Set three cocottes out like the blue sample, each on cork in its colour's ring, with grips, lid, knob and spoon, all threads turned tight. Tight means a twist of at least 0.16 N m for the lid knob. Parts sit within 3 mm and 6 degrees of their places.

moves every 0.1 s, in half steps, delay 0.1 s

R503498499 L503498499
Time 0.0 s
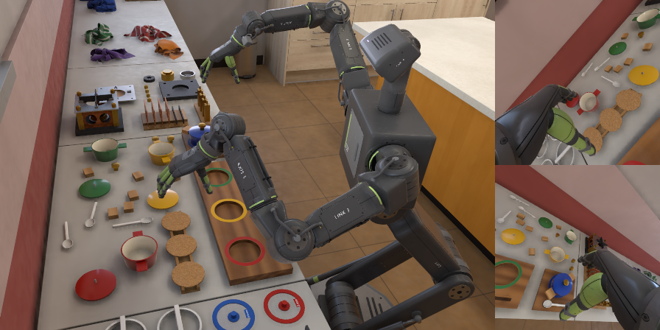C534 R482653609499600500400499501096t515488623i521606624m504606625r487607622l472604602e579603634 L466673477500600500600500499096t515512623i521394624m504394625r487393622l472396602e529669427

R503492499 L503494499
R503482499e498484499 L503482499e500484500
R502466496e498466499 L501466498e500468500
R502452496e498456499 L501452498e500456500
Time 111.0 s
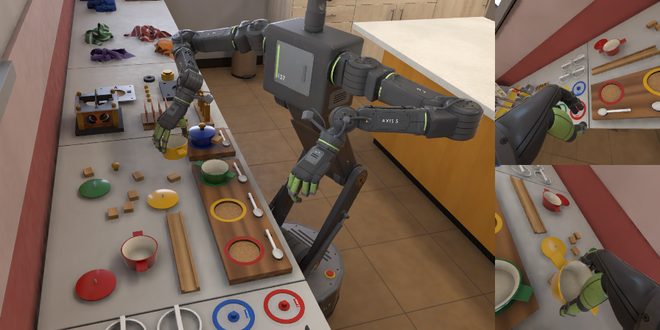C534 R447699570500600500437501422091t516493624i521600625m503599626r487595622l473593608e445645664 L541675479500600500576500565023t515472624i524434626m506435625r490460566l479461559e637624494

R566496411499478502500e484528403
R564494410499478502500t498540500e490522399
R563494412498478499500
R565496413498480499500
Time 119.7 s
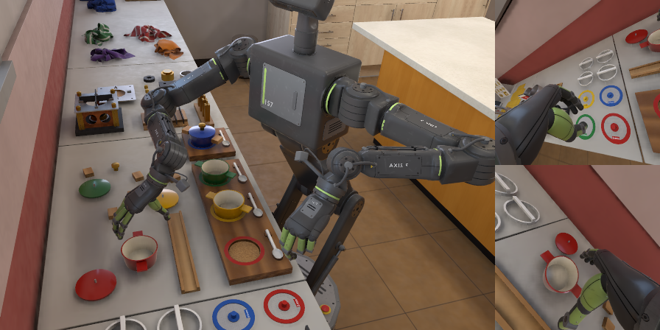C534 R435707478500600500416500447096t515477618i521616618m504616620r487617616l472611598e435659567 L533676429500600500574500568023t515472624i524434626m506435625r490460566l479461559e628625449

hold
R496514485500502500500
R490530467500504500500
R489544460500504500500
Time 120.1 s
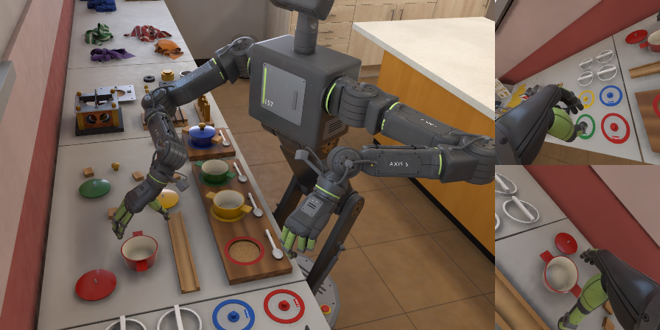C534 R434708477500600500415500447096t515477618i521616618m504616620r487617616l472611597e436659565 L533675430500600500574500568023t515472624i524434626m506435625r490460566l479461559e628625449

R490548467499504502500
R495544482
R497534497
R499518502498500499500
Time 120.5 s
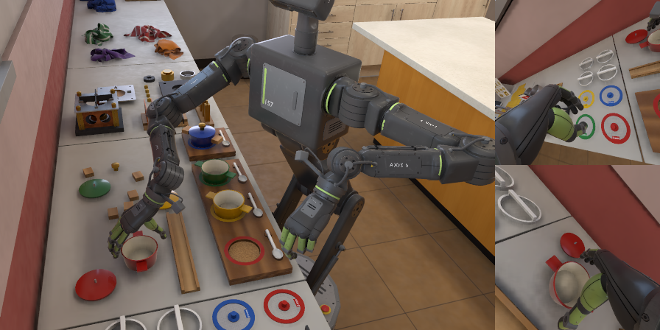C534 R432720470500600501414500449096t515477618i521616618m504616620r487617616l472611597e442664559 L533676429500600500574500568023t515472624i524434626m506435625r490460566l479461559e628625449

hold
R501498503
R501498503
Rt500505503i500493504m500494504r500493504l500492506
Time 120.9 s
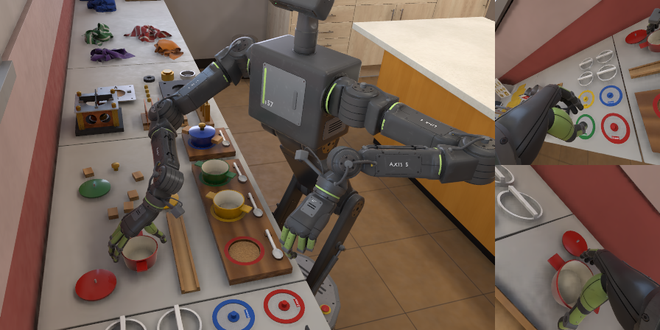C534 R432721470500600500414500449096t515477618i521616618m504616620r487617616l472611597e442664559 L533675429500600500574500568023t515472624i524434626m506435625r490460566l479461559e628625449

Rt500512506i500488507m500488505r500487506l500485509
Rt500515506i500488506m500487504r500487505
Rt500514504i500487504m500488502r500489502l500490505
Rt500510502i500492502m500488501r500487500
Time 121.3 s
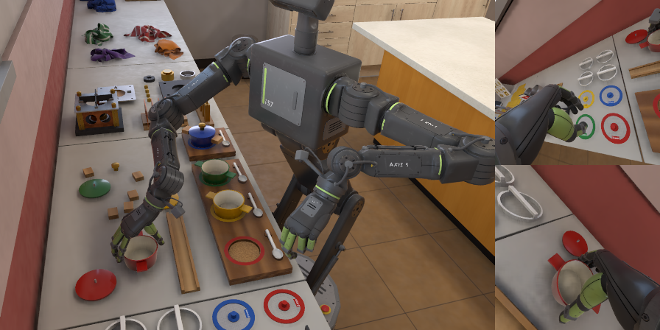C534 R432721470500600500414500449096t515489623i522605624m504603625r487604622l473595607e442664559 L533675429500600500574500568023t515472624i524434626m506435625r490460566l479461559e628625449

Rt500497499i499497501m500498500r500494500l500503499
Rt500513502i499491502m500498500l500504498
Rt501532503i499482503m500494500
Rt502546501i499476503m501490500
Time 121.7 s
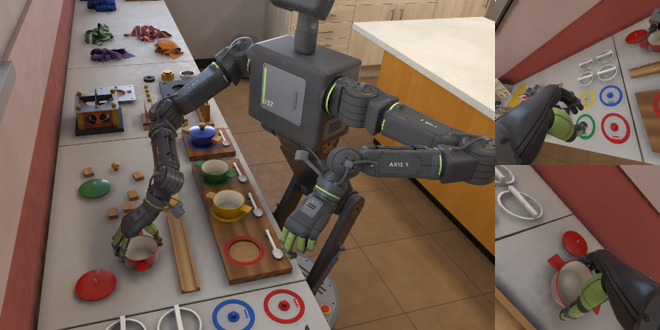C534 R432721470500600500414500449096t515489623i521601625m504599625r487596622l473595607e442664559 L533675429500600500574500568023t515472624i524434626m506435625r490460566l479461559e628625449

Rm501489501
Rt502548500i499471500m501483499r500494500l499499501
Rt501547500
R501496503
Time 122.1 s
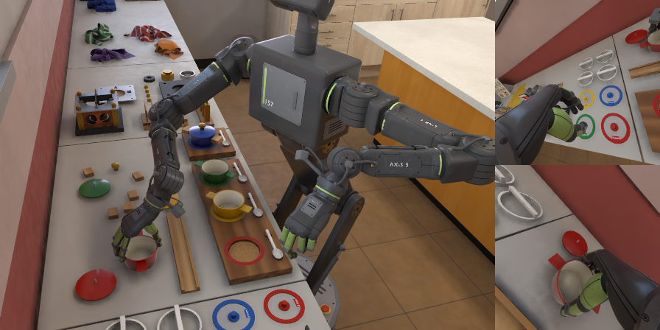C534 R432721470500600500414500449091t515493624i522599625m504599625r487595622l473592608e442664559 L533675429500600500574500568023t515472624i524434626m506435625r490460566l479461559e628625449

R507482503i499475501r501494501
R516468503500494500500
R545458502497484501500e489486504
R578458506497472501500e491490505
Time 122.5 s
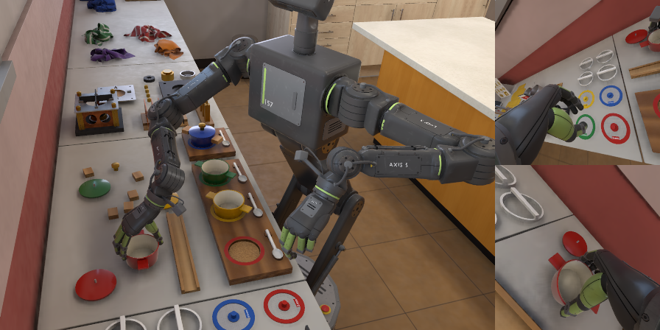C534 R435718470500600501415500447091t515492624i522598625m504599625r488594622l472592608e440663560 L533676429500600500574500568023t515472624i524434626m506435625r490460566l479461559e628625449

R602466506500464500500r500496500e497496501
R606472508500462500500e502498495
R609476507500462500500e505500489
R609478507501460498500e507500484
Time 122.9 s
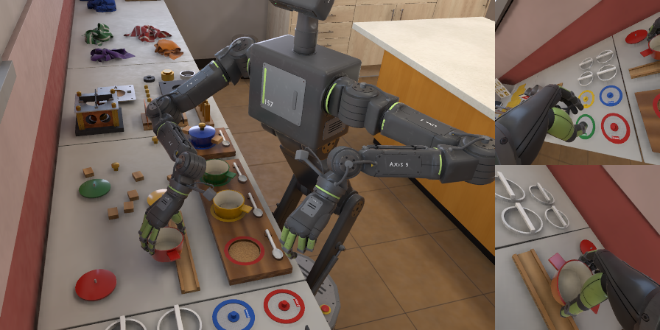C534 R454712471500600500430499429091t515492624i522598625m504599625r487594622l472592608e440662560 L533675429500600500574500568023t515472624i524434626m506435625r490460566l479461559e628625449

R609478507501460498500e512500479
R609476507500462500500e513500475
R608476508498462499500e518500469
R600478507501464498500e518498469
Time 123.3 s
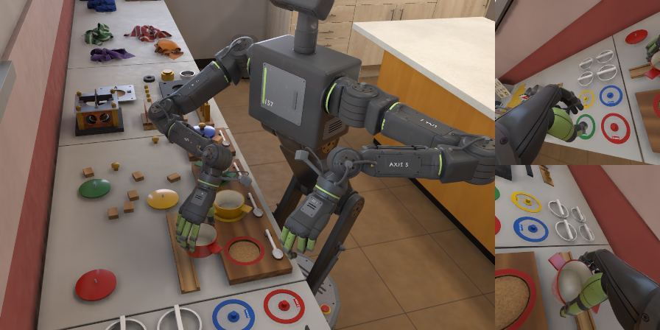C534 R481708472499600500457500410091t515492624i522598625m504599625r487594622l472592608e443663554 L533676429500600500574500568023t515472624i524434626m506435625r490460566l479461559e628625449

R581480505501470498500e517496471
R557486505500480500500e512496477
R529490504498490499500
hold
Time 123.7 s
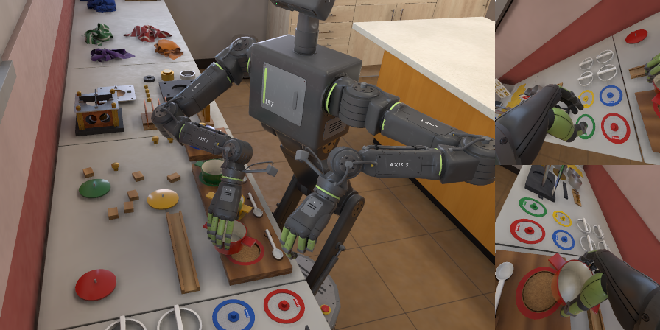C534 R497705473500600500476500403091t515492624i522598625m504599625r487594622l472592608e446662550 L533676429500600500574500568023t515472624i524434626m506435625r490460566l479461559e628625448

Rt500547500i498474501r501495500
hold
R501496503
hold
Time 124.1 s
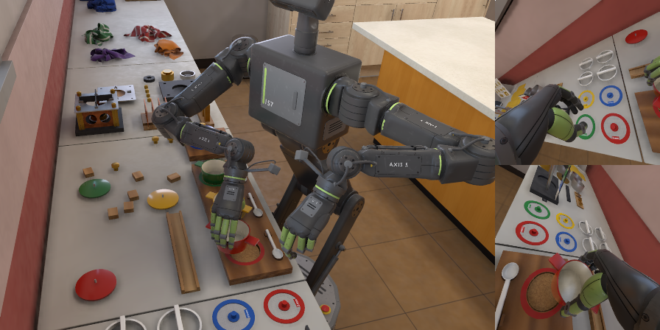C534 R497705473500600500476500403091t515492624i522598625m504599625r487594622l472592608e446663550 L533675429500600500574500568023t515472624i524434626m506435625r490460566l479461559e628625448

hold
hold
R512504507502500501500
R524514511502498501500
R532522512502498501500
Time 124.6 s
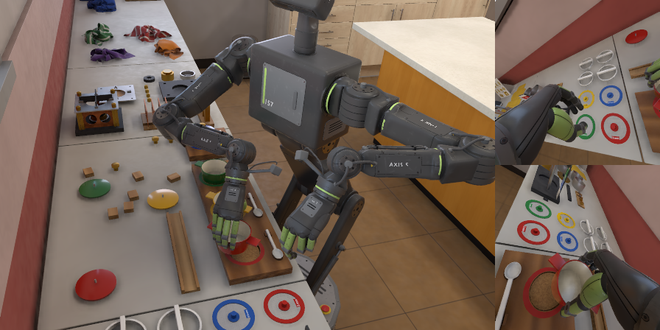C534 R498707473500600501476501403091t515492624i522598625m504599625r487594622l472592608e447663549 L533675429500600500574500568023t515472624i524434626m506435625r490460566l479461559e628625448

R534524513502498501500
R532526512504500502500
R522526510
R513524506
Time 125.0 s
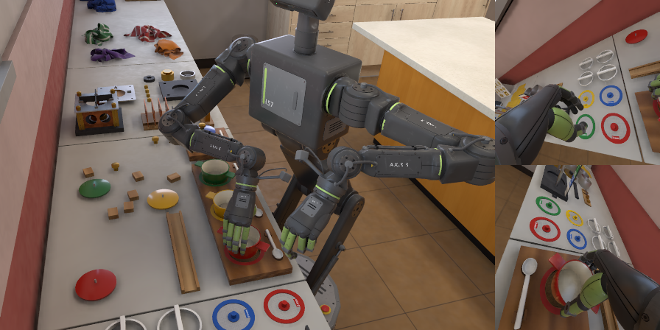C534 R506714475499600503477503403091t515492624i522598625m504599625r487594622l472592608e452668548 L533675429500600500574500568023t515472624i524434626m506435625r490460566l479461559e628625448

R503518503
R501506503500498500500
hold
hold
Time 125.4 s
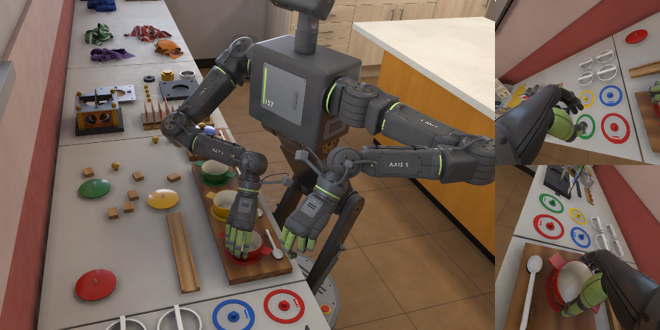C534 R506717476499600503478502403091t515492624i522598625m504599625r487594622l472592608e453669548 L533675429500600500574500568023t515472624i524434626m506435625r490460566l479461559e628625448

R498498504
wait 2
R498498505500500500500
hold
Rt499546500m501483500r501494501
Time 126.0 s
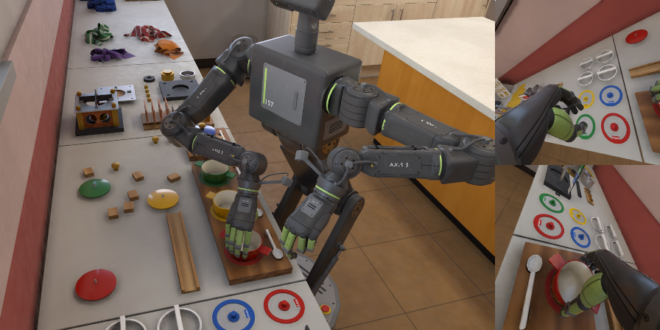C534 R506717476499600502478502403091t515492624i522598625m504599625r487594622l472592608e452669549 L533676429500600500574500568023t515472624i524434626m506435625r490460566l479461559e628625448

hold
R501498503
R501494503
Rr501495500
R499496502
hold
R501494503
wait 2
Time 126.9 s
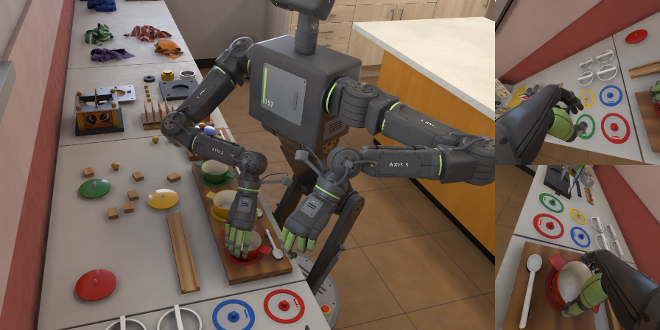C534 R506717476499600503478502403091t514492624i522598625m504599625r488595622l472592608e452669549 L533676429500600500574500568023t515472624i524434626m506435625r490460566l479461559e628625448

hold
Rt501544501i497476501m500484500
R501500503t500521503i499488501m500492500r501497500
R501502503t500499500i501500500m501500500r500501500
Rt500498499i501502500m501502500r500503500l500502499
Rt500497499i500504500m500504500r500505500l500504498
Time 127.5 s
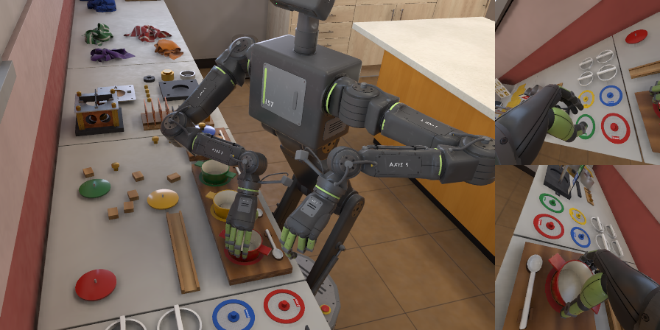C534 R506717476499600502478502403095t515489623i523599624m504600625r487595622l472592608e453670549 L533675430500600500574500568023t515472624i524434626m506435625r490460566l479461559e628625448

Rt500494497i499513497m500512498r500514498l500514493
R499500502t500488493i499515494m500513496r500516496l501514492
Rt500493496i499509496m500509497
Rm500503498l499507495
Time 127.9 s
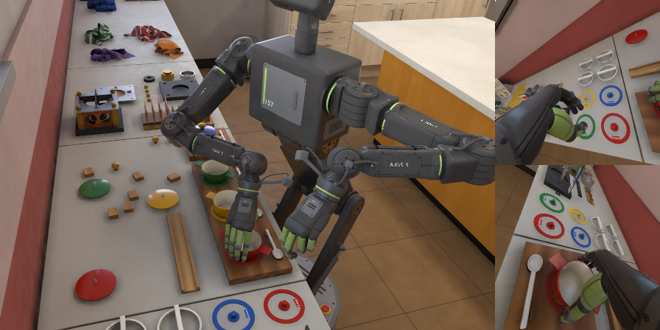C534 R506717476499600503478502403096t515483620i522613621m504611623r487609620l472604602e453670549 L533676429500600500574500568023t515472624i524434626m506435625r490460566l479461559e628625448

Rt501501501
hold
R499490502
R499478502
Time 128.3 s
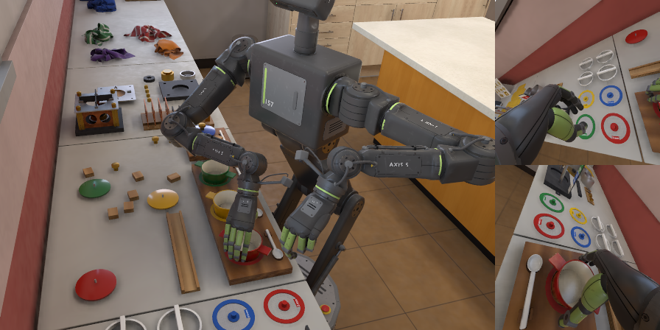C534 R506717476499600503478502403096t515480619i521611622m504614621r487613618l472611597e452670548 L533675429500600500574500568023t515472624i524434626m506435625r490460566l479461559e628625448

R501462503
R501448503
R500446504
R501454503
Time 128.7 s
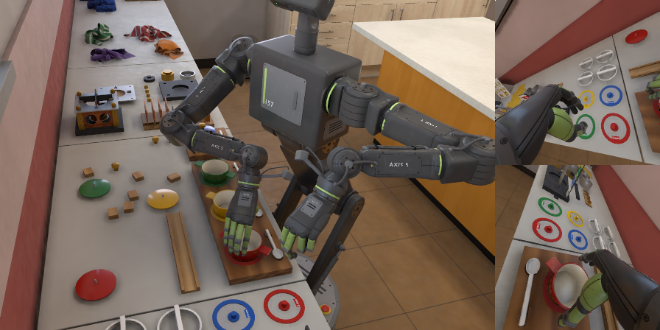C534 R506708476499600502477502403096t516481619i521611622m504614621r487613618l471611597e451666547 L533675429500600500574500568023t515472624i524434626m506435625r490460566l479461559e628625448

R501470503
hold
R499496502
hold
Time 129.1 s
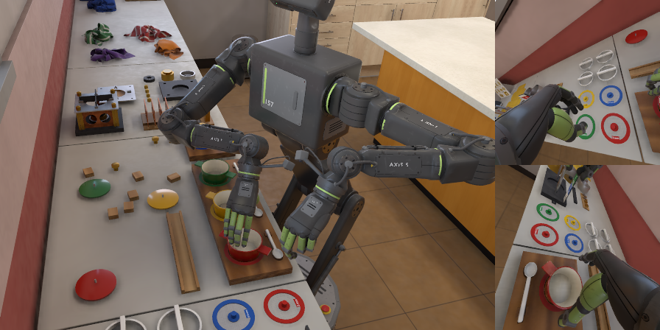C534 R506703476499600503478502403096t516481619i521611622m504614621r487613618l471611597e451665546 L533675429500600500574500568023t515472624i524434626m506435625r490460566l479461559e628625448

hold
Ri500503498
Rt500502501i501499500m500498501r500490502l501497502
Rt499504502i502497501m501496502r500455498l502477510
Rt500507504i502497502m502494504r502432471l505442500
Rt500507503m502495503r502445451l506434472
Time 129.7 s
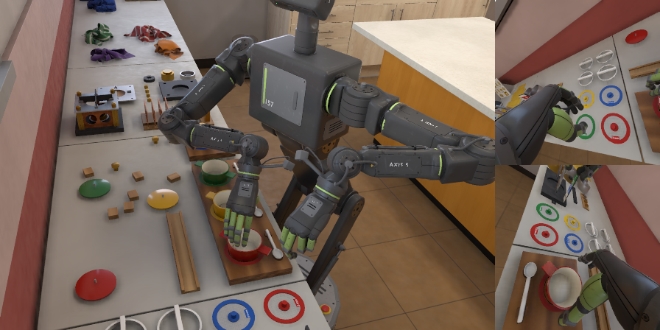C534 R506703476499600503478502403096t515482620i522607624m504612622r487595620l472603602e451665546 L533675429500600500574500568023t515472624i524434626m506435625r490460566l479461559e628625448

Rt500504502i501500500r502475458l505458454
Rr501495481l502487467
Rl500500486
Rt500501500i500498500m500498500r500501495l501501495
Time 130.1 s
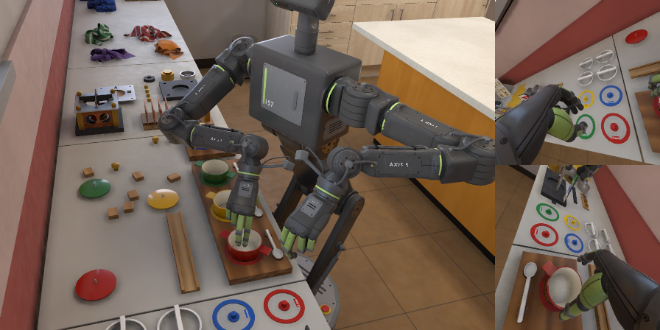C534 R506703476499600503478502403096t515488623i523606624m506607625r490539571l478538565e451665546 L533675429500600500574500568023t515472624i524434626m506435625r490460566l479461559e628625448

R491498509500504500500t500511501i500485501m500487500r500501495e492494503
R475498522500512500500t500513501i500485501
R453500538500524500500t500514500i500487500m500487500
R431502552500534500500t500513500i500490500m500488500
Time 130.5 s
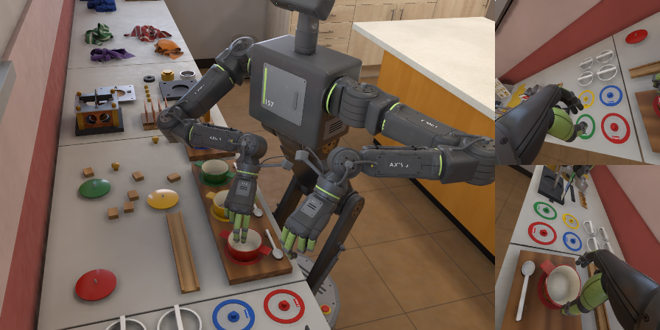C534 R502703479499600503471502404078t515500624i523591625m506595625r490540566l479539560e448665550 L533676429500600500574500568023t515472624i524434626m506435625r490460566l479461559e628625448

R418502562500542500500t500507500i500495500m500490500
R409502567499546502500t500505500i500496500m500495500e466504568
R408504569499546502500t500505500m500499500e467500571
R406502568500546500500t500512500i500495500m500497500r500500498l500500498e469500574
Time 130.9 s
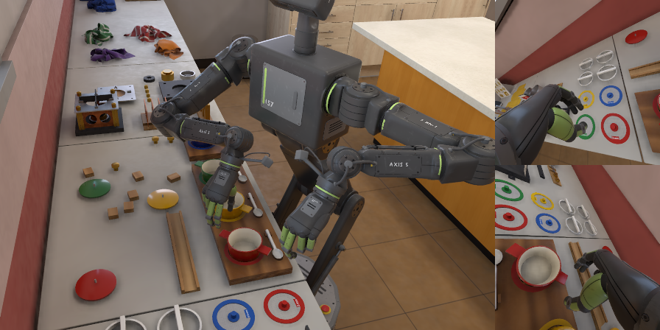C534 R486704490500600502446502416060t515509624i523584625m506584625r490540566l479539560e442666561 L533675430500600500574500568023t515472624i524434626m506435625r490460566l479461559e628625448

R408504569500546500500t500504500i500498500r500500499l500500499e476498575
R408504569500548500500t500497500i500501500m500499500r500500501l500500501e478494575
R408502569500548500500r500500501
R407502571502546501500l500500501
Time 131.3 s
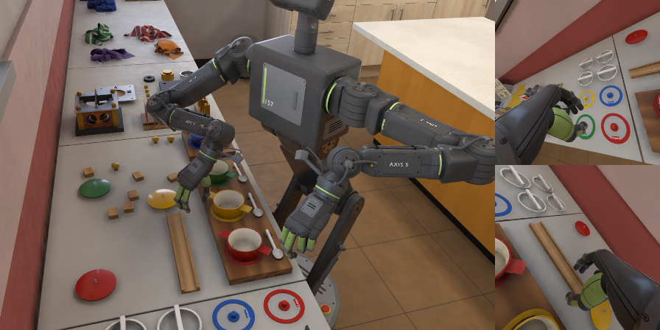C534 R466705505501600501420502440051t515515624i523581625m506582625r490540566l479539559e436666578 L533675429500600500574500568023t515472624i524434626m506435625r490460566l479461559e628625448

R407502571501546503500
R408504569499548502500e490480568
R406504568499548502500t500499500
R406502568502546501500
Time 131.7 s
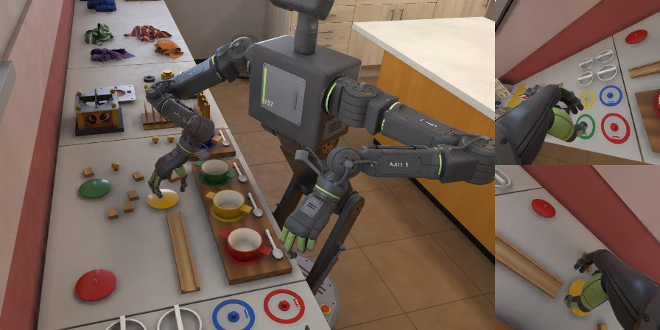C534 R443706521501600501403501476056t515511624i523583625m506582625r490540566l478539560e433662598 L533675429500600500574500568023t515472624i524434626m506435625r490460566l479461559e628625449

R408504569502546501500
R408504569499548502500
R406502570499548502500e499474546
R408502569500546500500e498472539
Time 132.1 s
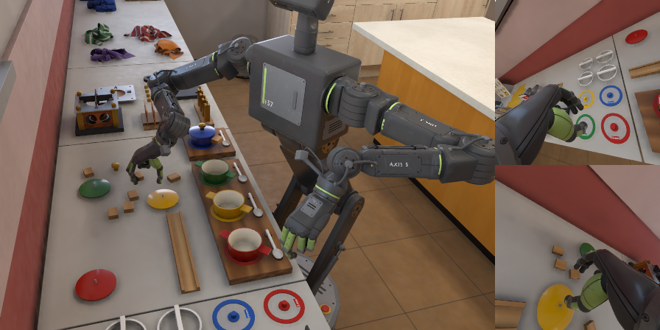C534 R425707534501600500400501508057t515511624i523583625m506582625r490540566l478539560e433659607 L533675429500600500574500568023t515472624i524434626m506435625r490460566l479461559e628625449

R408502569502546501500e500478530
R408504569501546503500e502484525
R408502569501548503500e501486518
R408502569499548502500
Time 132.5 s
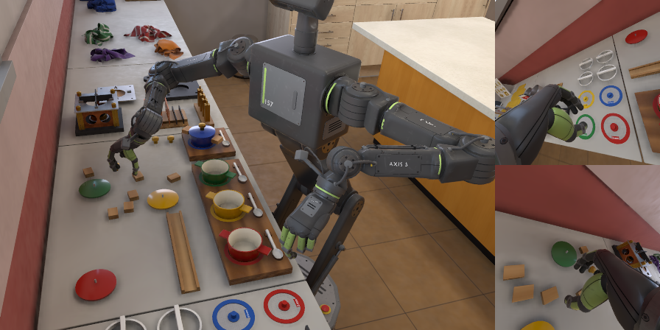C534 R404708549501600500409501542057t515511624i523583625m506582625r490540566l478539560e433654615 L533675430500600500574500568023t515472624i524434626m506435625r490460566l479461559e628625448

R408502569499546502500
R408504569501546503500
R413512564501544503500
R417522559501542503500
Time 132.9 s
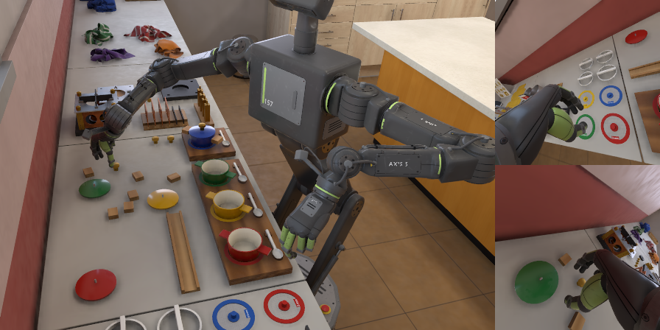C534 R383709564501600500430501571057t515511624i523583625m506582625r490540566l478539560e433652616 L533675430500600500574500568023t515472624i524434626m506435625r490460566l479461559e628625449

R435532548501534503500
R463540529501520503500
R486532511502508501500
R498514504
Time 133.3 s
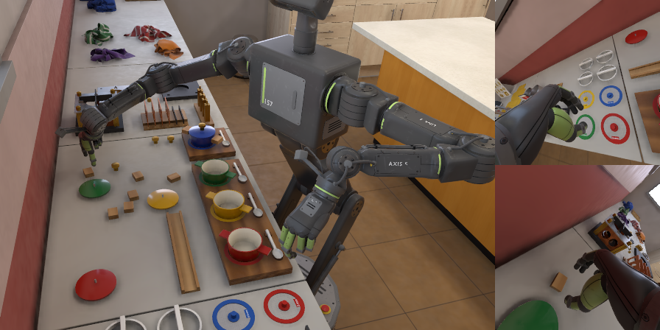C534 R369717575500600500450500587057t515511624i523583625m506582625r490540566l478539560e432656609 L532675430500600500574500568023t515472624i524434626m506435625r490460566l479461559e628625449

hold
hold
hold
hold
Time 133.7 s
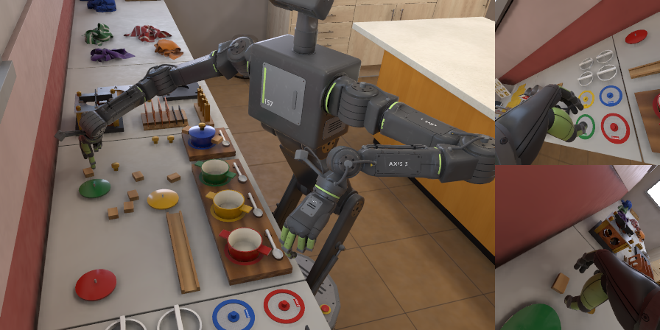C534 R369718575500600501450499587057t515511624i523583625m506582625r490540566l478539560e432656608 L533675430500600500574500568023t515472624i524434626m506435625r490460566l479461559e628625449

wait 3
R501498498
hold
hold
R500500500
R495510496497502501500e496498489
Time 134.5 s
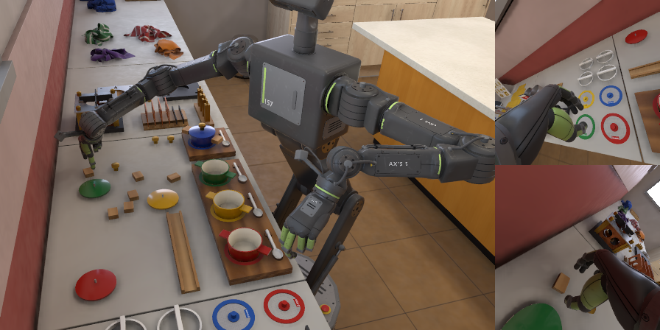C534 R369719574500600501450499587057t515511624i523583625m506582625r490540566l478539560e432656608 L533675430500600500574500568023t515472624i524434626m506435625r490460566l479461559e628625449

R489522491
R486532492500502500500
R490536493500502500500
R495532498
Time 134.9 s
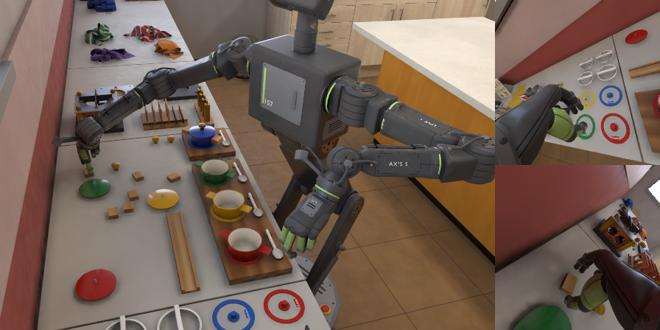C534 R366724573500600500452500588057t515511624i523583625m506582625r490540566l478539560e432657604 L533675430500600500574500568023t515472624i524434626m506435625r490460566l479461559e628625449

R500522500
R502510501
hold
hold
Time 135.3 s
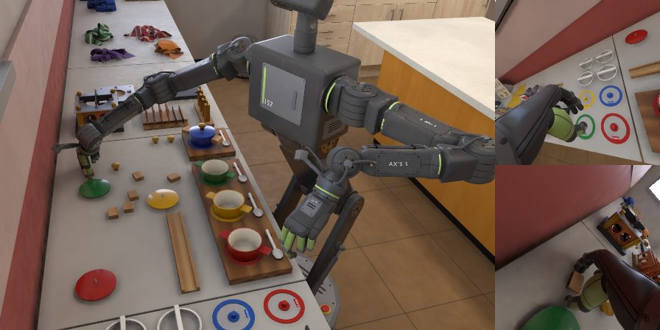C534 R366729572500600500452500588057t515511624i523583625m506582625r490540566l478539560e432659600 L533675430500600500574500568023t515472624i524434626m506435625r490460566l479461559e628625449

hold
Rt500512500i500488500m500488500
hold
Rt500512500i500488500m500488500
Rt500503500m500495500
